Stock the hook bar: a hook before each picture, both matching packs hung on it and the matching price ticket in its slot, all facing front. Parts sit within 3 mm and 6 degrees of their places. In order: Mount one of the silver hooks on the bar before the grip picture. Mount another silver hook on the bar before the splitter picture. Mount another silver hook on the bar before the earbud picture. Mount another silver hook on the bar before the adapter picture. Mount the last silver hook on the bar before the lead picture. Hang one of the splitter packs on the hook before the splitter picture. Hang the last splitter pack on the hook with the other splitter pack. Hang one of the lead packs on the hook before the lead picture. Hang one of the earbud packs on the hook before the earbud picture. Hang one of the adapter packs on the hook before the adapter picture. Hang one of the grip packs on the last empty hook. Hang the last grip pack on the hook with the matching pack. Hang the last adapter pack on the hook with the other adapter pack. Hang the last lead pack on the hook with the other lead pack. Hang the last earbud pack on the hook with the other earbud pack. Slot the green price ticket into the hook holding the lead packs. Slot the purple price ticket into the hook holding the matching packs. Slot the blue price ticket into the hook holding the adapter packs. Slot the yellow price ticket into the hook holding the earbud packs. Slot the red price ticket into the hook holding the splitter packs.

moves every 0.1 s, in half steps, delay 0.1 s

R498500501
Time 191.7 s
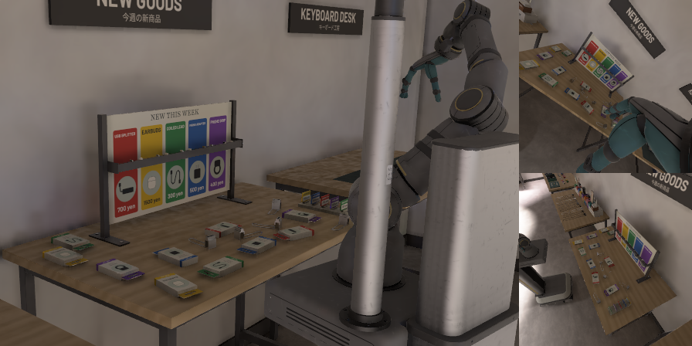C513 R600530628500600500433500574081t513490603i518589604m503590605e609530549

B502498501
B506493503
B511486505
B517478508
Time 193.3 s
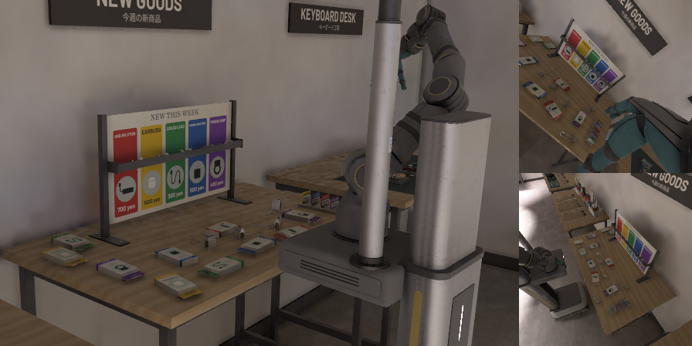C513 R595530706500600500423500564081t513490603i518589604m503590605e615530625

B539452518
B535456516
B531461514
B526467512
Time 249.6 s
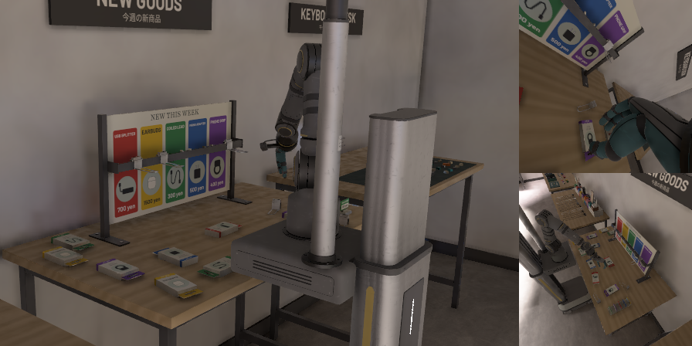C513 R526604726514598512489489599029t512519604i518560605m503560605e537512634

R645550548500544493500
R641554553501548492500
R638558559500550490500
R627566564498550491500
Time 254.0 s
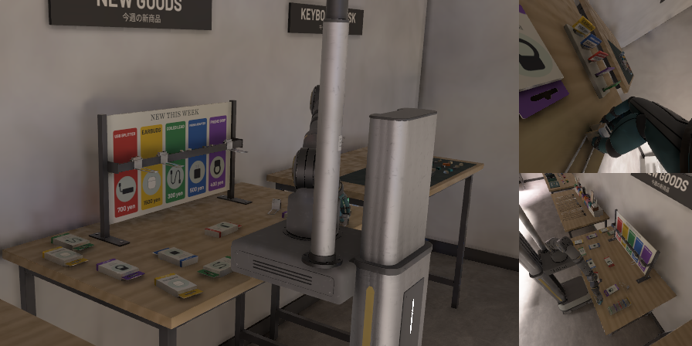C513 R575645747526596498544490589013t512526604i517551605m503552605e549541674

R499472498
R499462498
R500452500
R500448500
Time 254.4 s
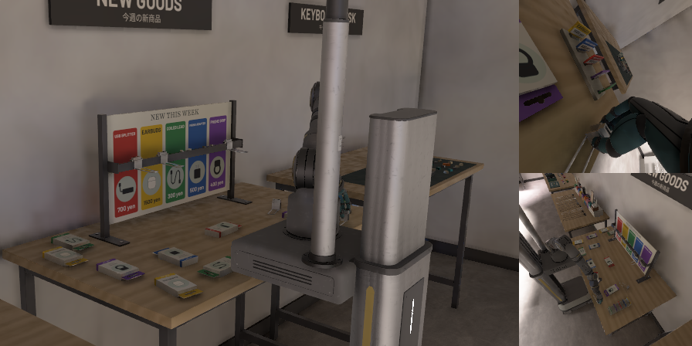C513 R575641747526596498544490589013t512526604i517551605m503552605e549538673

R500454500
R498464501
R498480501
hold
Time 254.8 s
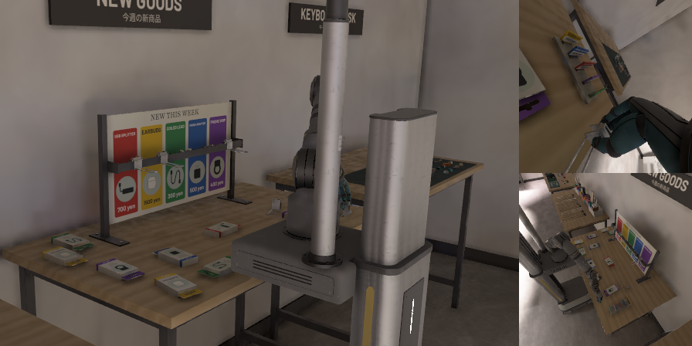C513 R575633747526596498544490589013t512526604i517551605m503552605e548534669

R499496498
hold
hold
hold
R496480498
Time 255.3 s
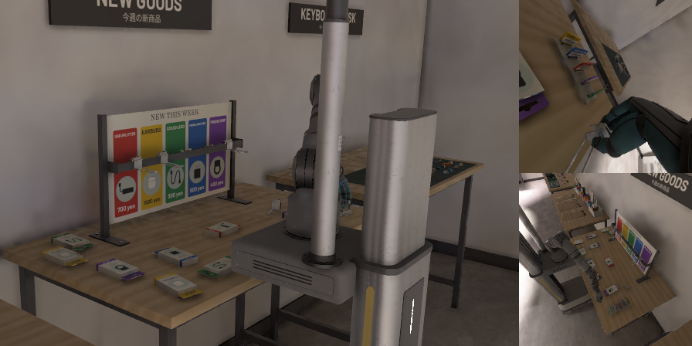C513 R575633747526596498544490589013t512526604i517551605m503552605e548533668

R492454493
R481420482501498502500
R467394470501492502500
R446376456504480502500
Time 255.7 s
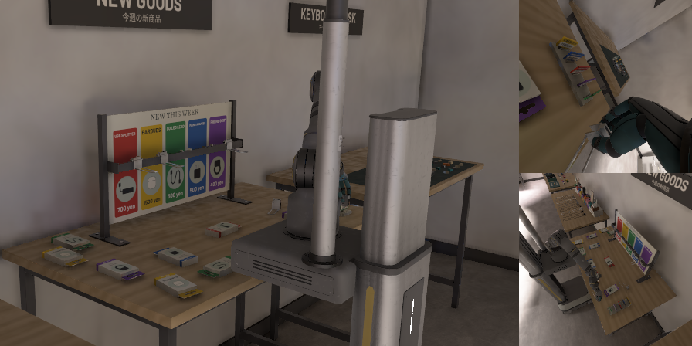C513 R574627746526597498544490589013t512526604i517551605m503552605e547529665

R428370449506468501500
R407372447507456500500
R395380452507448500500
R391394462506446498500
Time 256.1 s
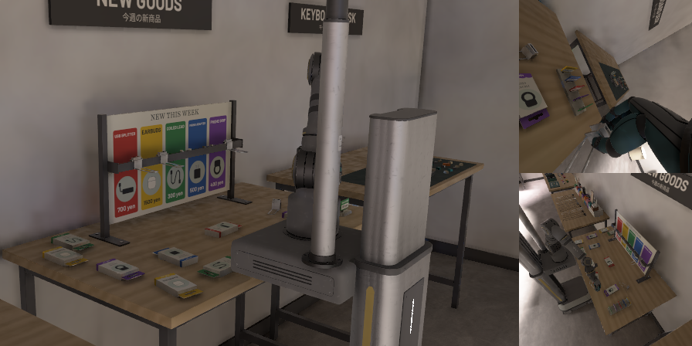C513 R564605738525597505530487595013t512526604i517551605m503552605e543517647

R389408474506448498500
R388422485503452498500
R382430494503454498500
R371434502502452499500
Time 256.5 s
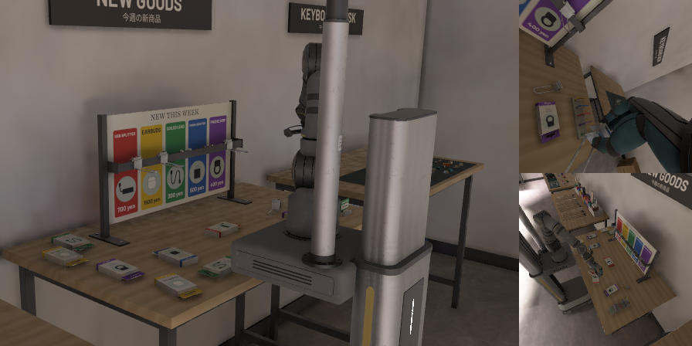C513 R545589733523596516500483599013t512526604i517551605m503552605e539512630

R358436512500448497500
R350442524500446497500
R343450534499444496500
R341462546498444497500
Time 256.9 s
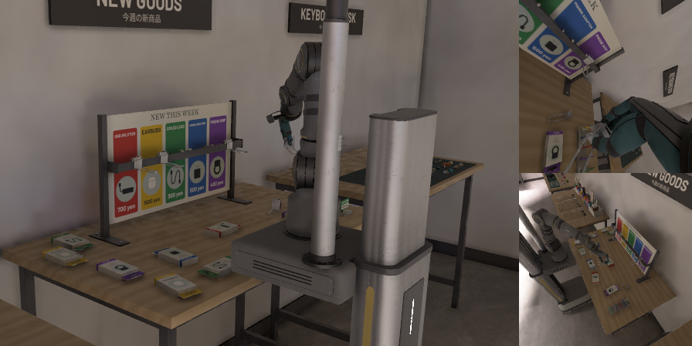C513 R523578735519595523472483594013t512526604i517551605m503552605e537511627

R340472554498444497500
R343482564495444496500e499534614
R345492570495444496500e497552631
R353504577493446498500
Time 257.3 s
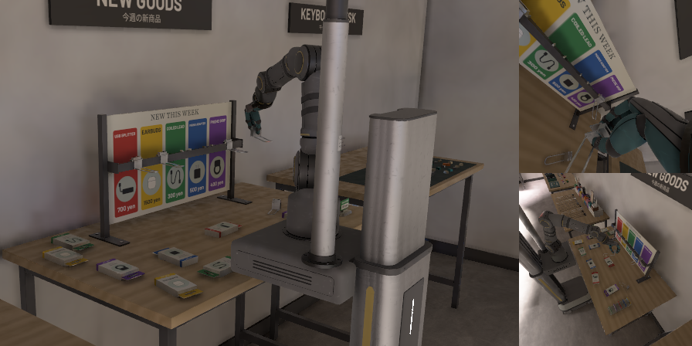C513 R496572743514595527443486581013t512526604i517551605m503552605e536514641

R359514582494450499500
R374526578494460499500
R392536572497472500500
R421544558
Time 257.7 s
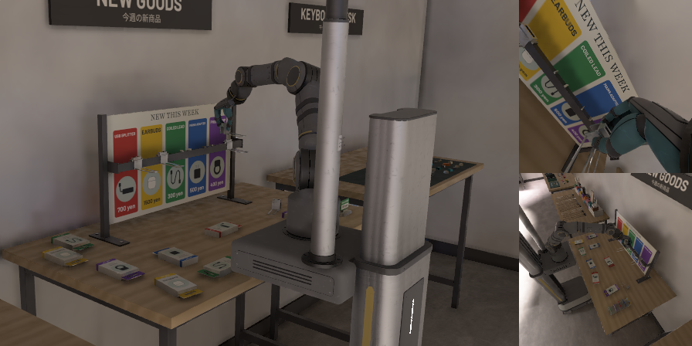C513 R471573756507596526421490561013t512526604i517551605m503552605e532528664

R443546544500494500500t500513497i500492498
R465544529
R478540517
R490528510
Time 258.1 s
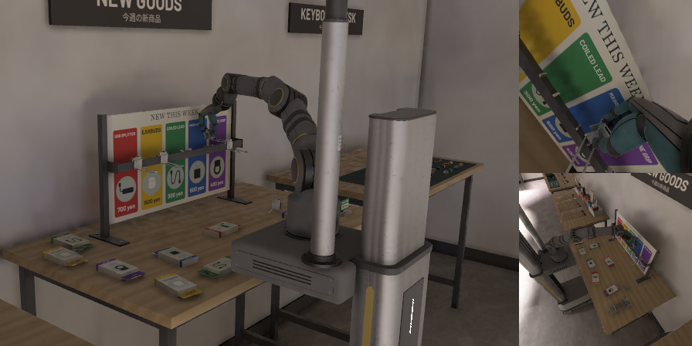C513 R459581765506597525417491556013t512526605i518551606m503552605e521544674

hold
hold
hold
hold
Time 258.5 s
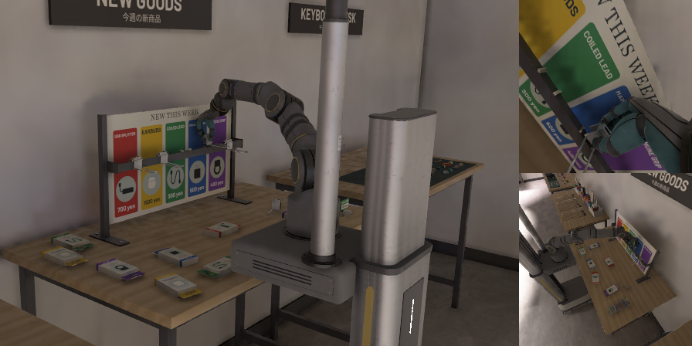C513 R458584766506597525417490556013t511526605i518551606m503552605e520547675

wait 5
R502498499
hold
hold
Rt502513495
hold
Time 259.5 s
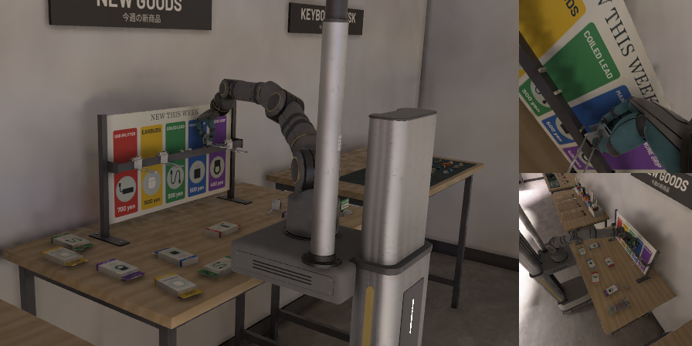C513 R458584766506597525417490556013t511526605i518551606m503552605e520546675

hold
hold
hold
hold
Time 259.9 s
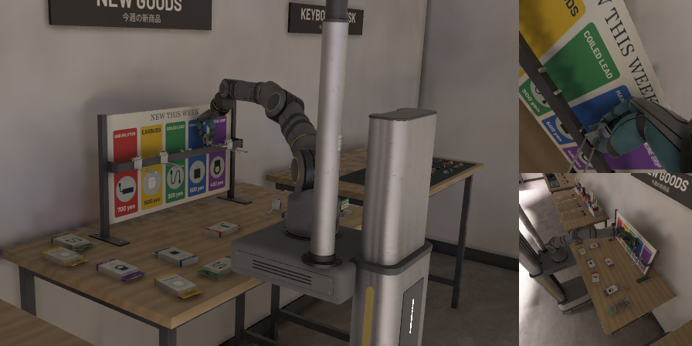C513 R458584766506597525417490556013t512526604i518551606m503552605e520546675

R500500497497504502500
R500500497495510504500
R500502497495510504500
R500504497
R500508500
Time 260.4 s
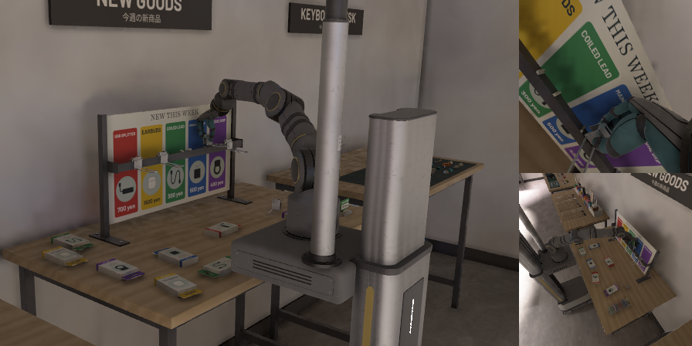C513 R458584765505597523420490559013t512526604i518551606m503552605e520546675

R500512500
R500518500
R500522500
R502524499
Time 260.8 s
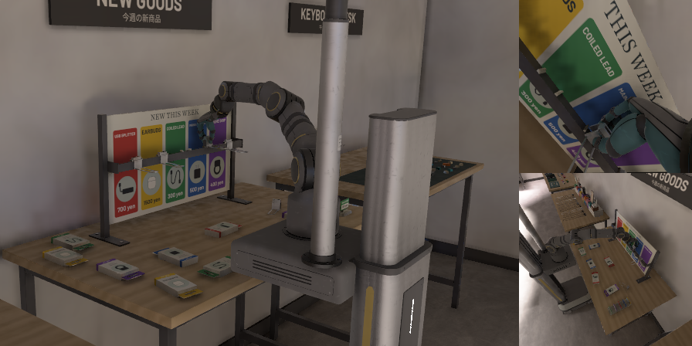C513 R458587765505597523420490560013t512526604i518551606m503552605e520546675

R502524499
R502522499
R500518500
R500512500
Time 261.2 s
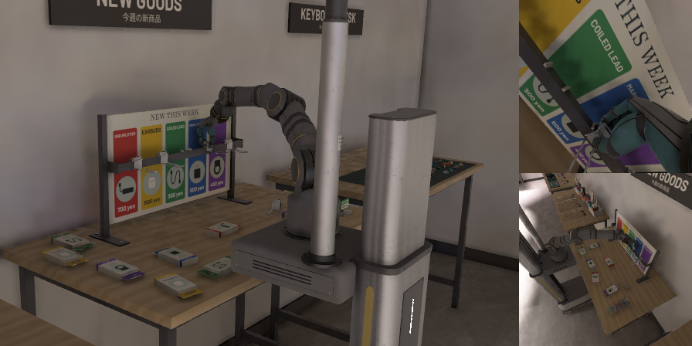C513 R458591765505597523420490560013t512526604i518551606m503552605e521546675

R500506500
R500502500
hold
Rt503512497
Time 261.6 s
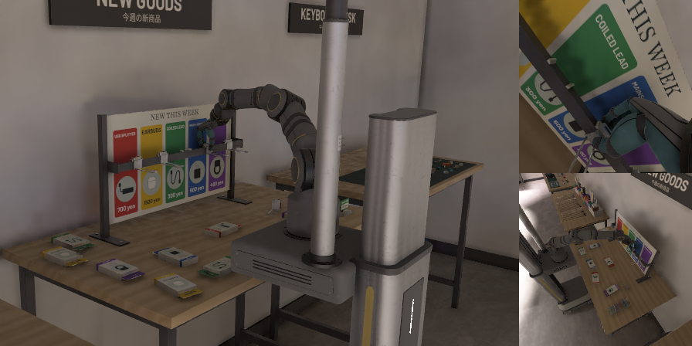C513 R458592765505597523420490560013t512526604i518551606m503552605e521546675

hold
hold
Rt501506499i500496499m500498500
Rt499500500i500499500m500499500
Rt500499500i500501500m500501500
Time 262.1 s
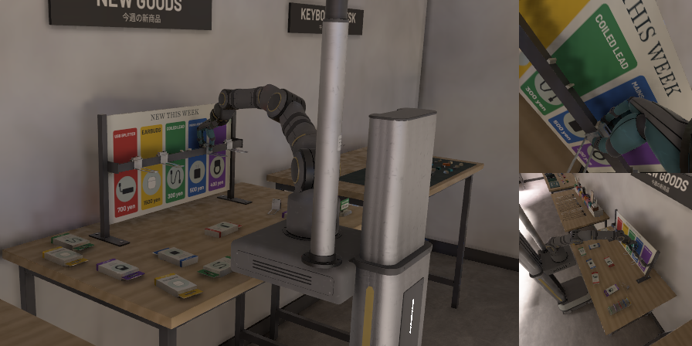C513 R458592765505597523420490560014t512525605i518551606m503553605e521546675

Rt500499500i500502500m500502500
Rt500498500i500502500m500503500
Ri500502500
R500500500
Rt501500500i500503500
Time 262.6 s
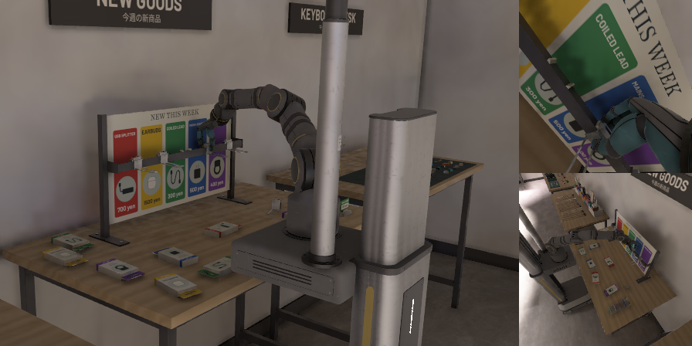C513 R458592765505597523420490560020t512523605i518554606m503556605e521546675

hold
Rt501500500
hold
Ri499500499
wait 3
R502482499
R506462498
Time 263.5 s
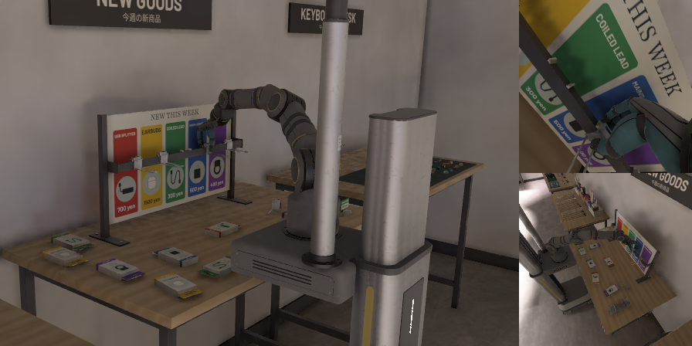C513 R458592765505597523420490560021t513523605i517557605m503556605e521546675

R521436494498506501500
R542424493494516502500t500497500i500502500m500503500
R582434493490534503500t500496500i500504500m500504500
R619456498485552504500t500496500
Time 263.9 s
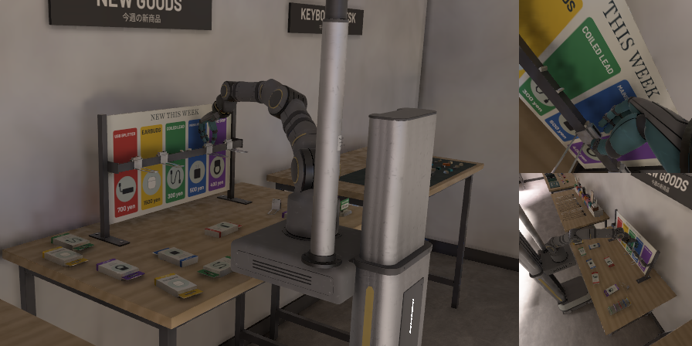C513 R461584765505597522422490562022t513522605i517557605m503557605e522542674

R648492503484564505500
R657520511486570505500
R653550519489568506500
R645570528492564506500
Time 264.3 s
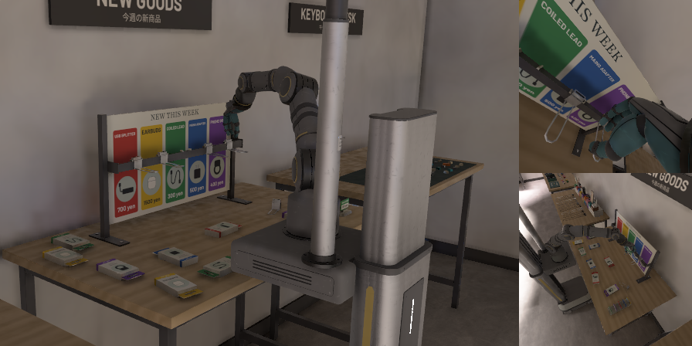C513 R483580764508599511447494585029t512519605i517560605m503560605e530532668

R630592539496560505500
R615608548499558506500
R594624557502556506500
R576632563506554508500
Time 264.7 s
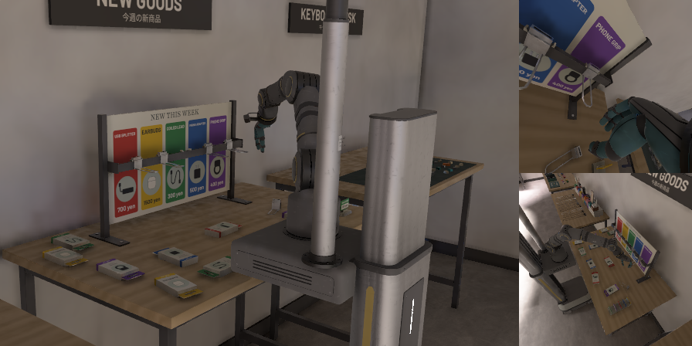C513 R506594770507600505481496598029t512518605i517561605m503560605e532533668

R557640562509552508500
R539640561510548507500
R522628551509538506500
R509610541508528504500
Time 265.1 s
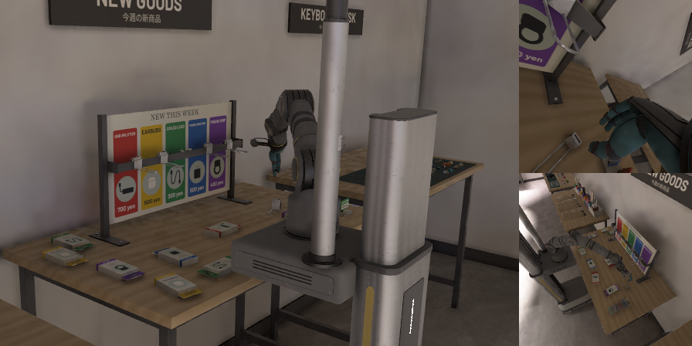C513 R517614779504600506509494599029t512518605i517561605m503560605e527547677

R502584526
R498562514504508502500
R498536507
hold
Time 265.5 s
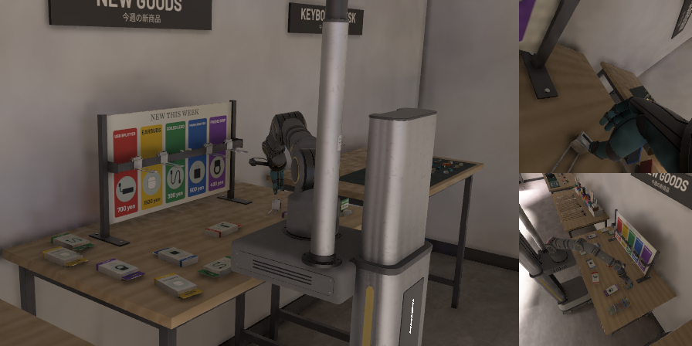C513 R520633786503600509525490596029t512518605i517561605m503560605e524562682

hold
hold
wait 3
R500508500
R502520499
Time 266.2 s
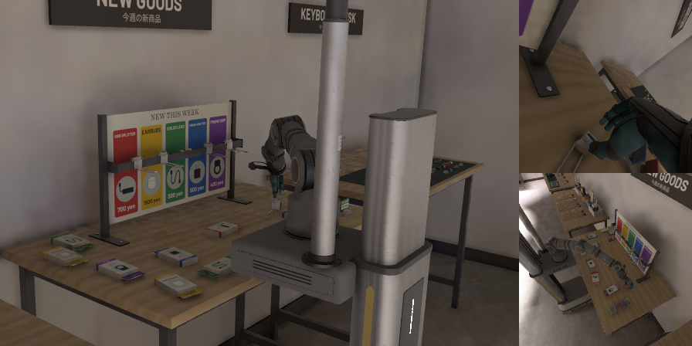C513 R519636786502599510526490596029t512518605i517561605m503560605e524564683

R502536499
R500544500
R500542500
R500534500
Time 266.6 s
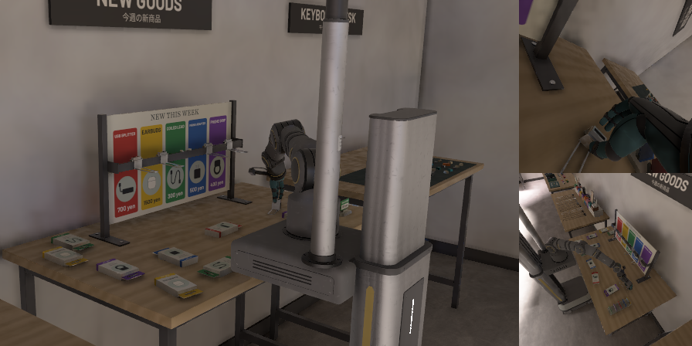C513 R520641786502599510526490596029t512518605i517561605m503560605e524567683

R500520500
hold
hold
Rt500504500i500498500m500497500
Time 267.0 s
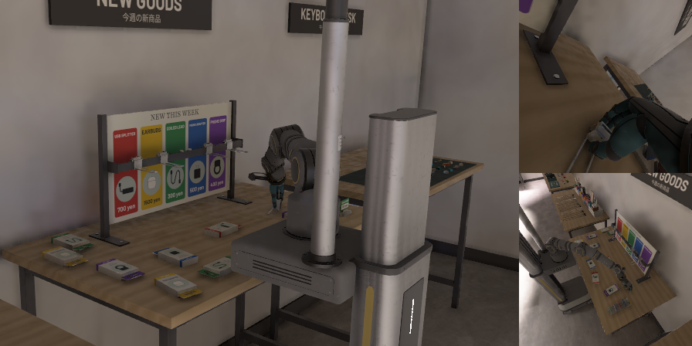C513 R520645786502599510526490596029t512518605i517561605m503560605e524571684

Rt500506500i500496500m500494500
Rt500506500
Rt500505500i500496500m500494500
Rt500504500i500496500m500494500
Rt500505500i500496501m500494500
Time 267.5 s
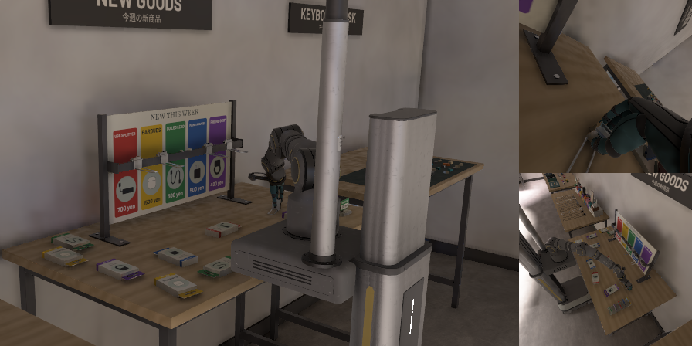C513 R520645786502599510526490596018t513524605i517556605m503554606e524571684

Rt500500499i500496500m501500499
Ri500494500
Rt500505499i500497499m501496499
Rt501511498i500496499m500494499
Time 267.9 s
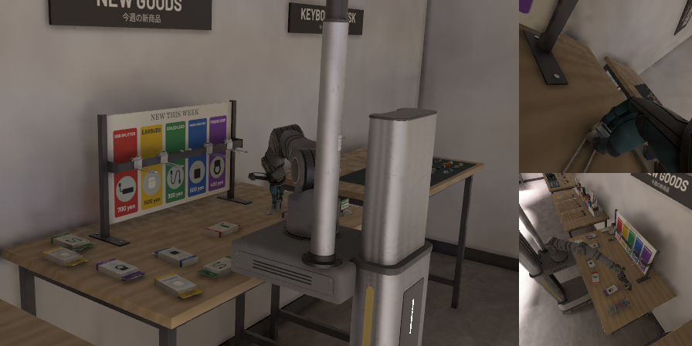C513 R520645786502599510526490596016t513524605i517552606m504552605e524571684

Rt501516496i500494497m500494498
Rt501516495i500493497m500494497
R500498500
R500492500t501514496
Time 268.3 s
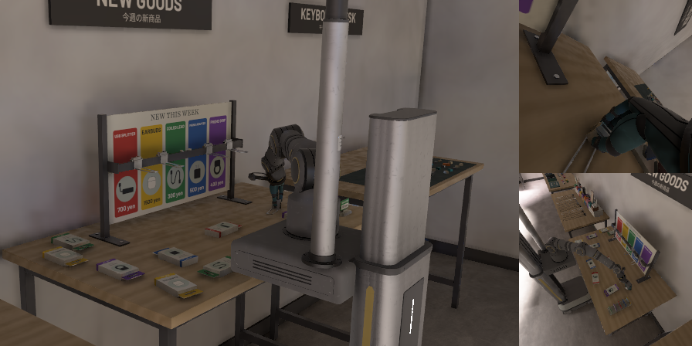C513 R520645786502599510526490596013t513526605i518552605m504551606e524571684

R500484500m500493498
R500472500
R499462498
R499452498
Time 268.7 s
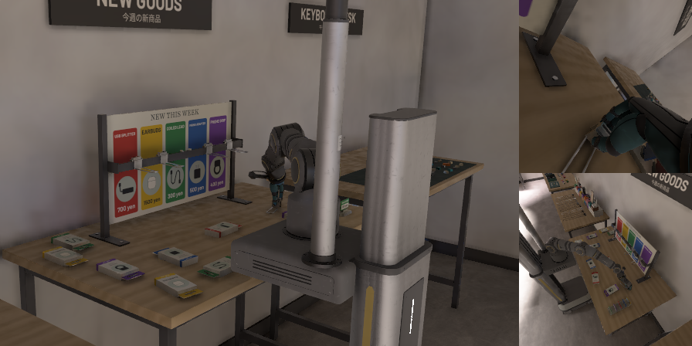C513 R520643786502599510526490596013t513526605i518552605m503551606e524569683

R499448498e506462495
R500454500e511468494
R500464500
R500478500
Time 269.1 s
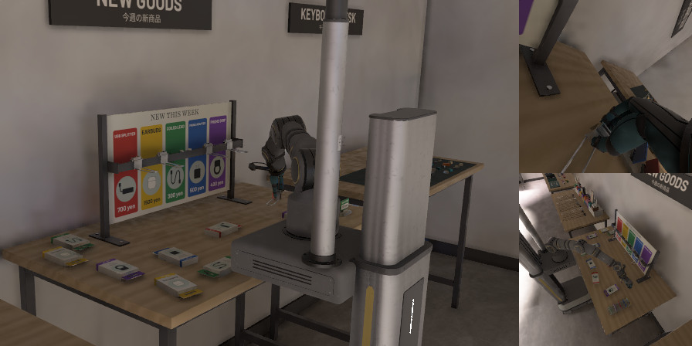C513 R519635786502599510526490596013t513526605i518552605m503551606e524563683

hold
hold
hold
R499480496
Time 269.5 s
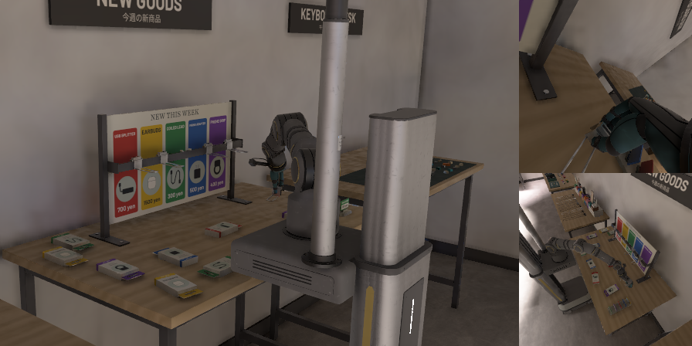C513 R520632786502599510526490596013t513526605i518552605m503551606e525562682

R499458488
R495428466499494498500m501493496
R490408440496488498500
R475396411493474498500
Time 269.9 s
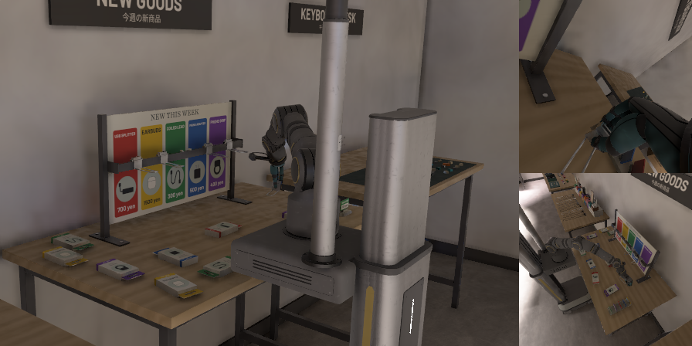C513 R519625783502599510524490596013t513526605i518552605m504550606e525556681

R460396392490462497500
R442400384489450496500
R427404385488444494500
R410406392489440496500
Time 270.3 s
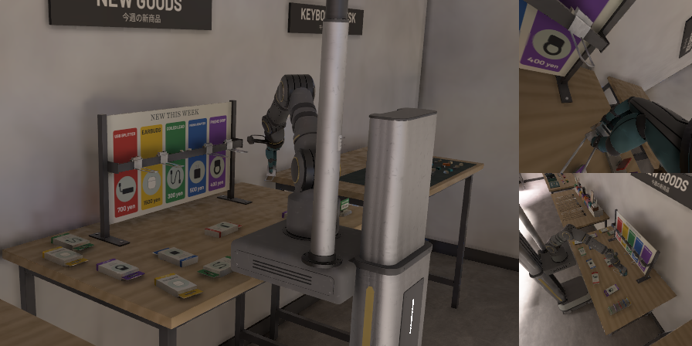C513 R512608766502600506503494600013t513526605i518552605m504550605e527534668

R398410402492440496500
R383412416493438498500
R371416427494438499500
R362420441496434501500
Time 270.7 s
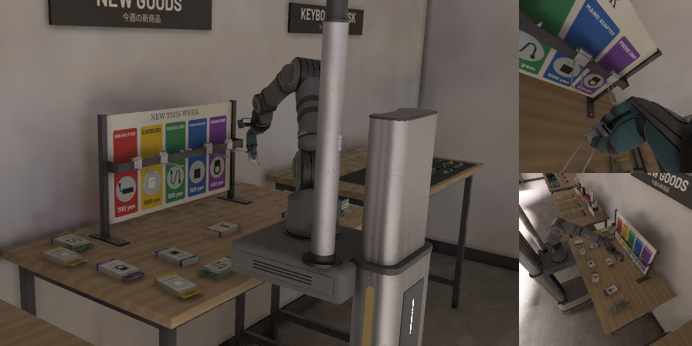C513 R495593750504600503468498595013t513526605i518552605m504550605e533522656

R355426455498432501500
R350434468502430503500
R347444481505430506500
R350462494506436508500
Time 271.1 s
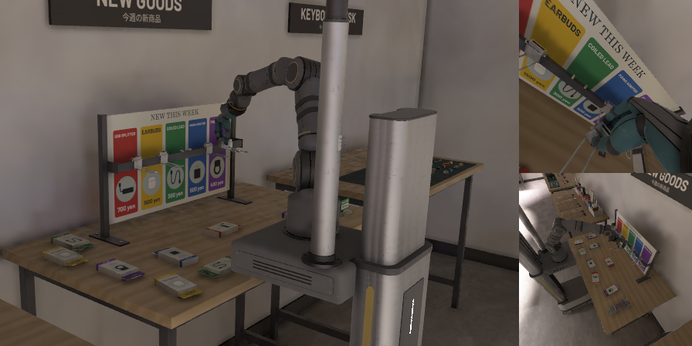C513 R471581742502600504434498575013t513526605i518552605m504550605e532523657

R357480503506446508500
R383504508504464505500
R414524510
R450536508
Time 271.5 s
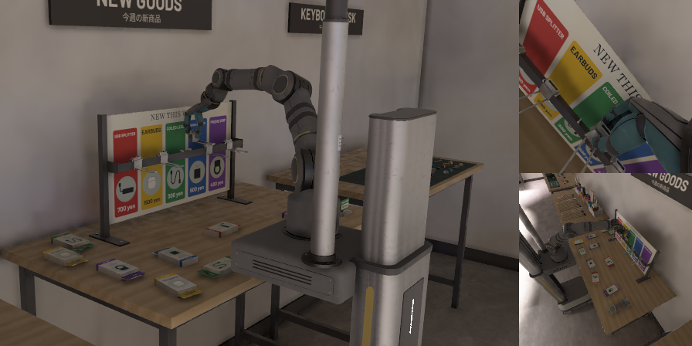C513 R448578743497600506415494553013t513526605i518551605m504550605e524533667

R474538505
R490526503501500502500
Rt499514496i500494499
hold
